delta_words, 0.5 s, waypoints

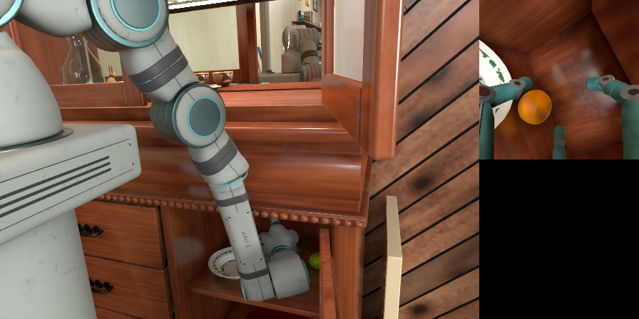R 65 492 958, -6 9 99, 86 -50 10, 114, tips 0 -60 179, 53 30 179, -69 40 183. Camera 603, -2 27 96, 100 6 0

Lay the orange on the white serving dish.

R right 0 close 10t500500500i500500500m513492497
